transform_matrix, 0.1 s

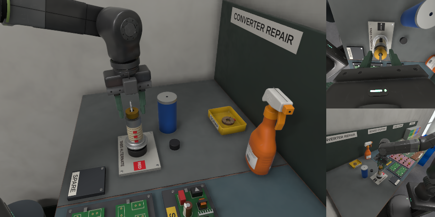R 516 -105 1095, 0 0 -100, 86 -52 0, 49. Base. Camera 212 -501 1434, 61 56 -56, 66 -75 -4
matrix: 0.516 0.857 -0.003 0.516 0.857 -0.516 0.002 -0.105 0.000 -0.003 -1.000 1.095; gripper: 0.049
base: 0.000 0.000 0.000

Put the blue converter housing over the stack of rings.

matrix: 0.516 0.857 -0.003 0.516 0.857 -0.516 0.002 -0.105 0.001 -0.003 -1.000 1.105
